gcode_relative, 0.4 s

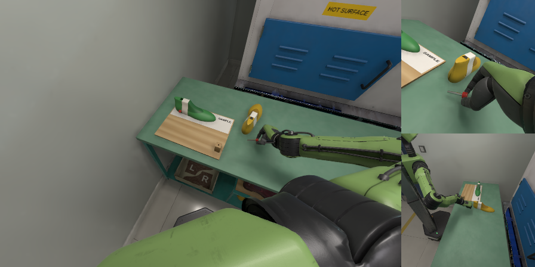R 384 -408 53, 19 12 -98, 84 -53 10, 4, tips 15 31 124, 16 57 126, 7 44 66, -10 42 59. Base. Camera 118 -23 656, 53 -18 -83, -31 -95 0

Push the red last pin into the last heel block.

G91 G1 X18.8 Y-44.0 Z-16.0 A11.1 B-4.9 C-9.6 S0.6
